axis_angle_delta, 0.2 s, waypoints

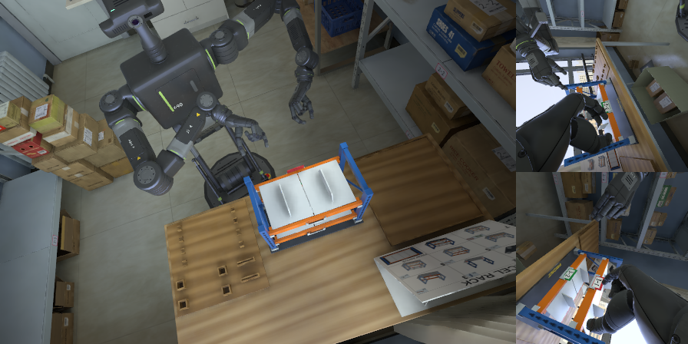R 381 112 261, 80 -21 -57, 25 97 -1, 49, tips 15 3 125, 15 90 126, 6 43 74, -10 40 66, -22 39 59. L 338 363 174, 77 0 -64, 0 100 0, 24, tips 15 -27 125, 24 -66 125, 6 -66 125, -10 -40 66, -22 -39 59. Base. Camera 899 -2 1069, -47 8 -88, 51 84 -19

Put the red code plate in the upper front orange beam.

done
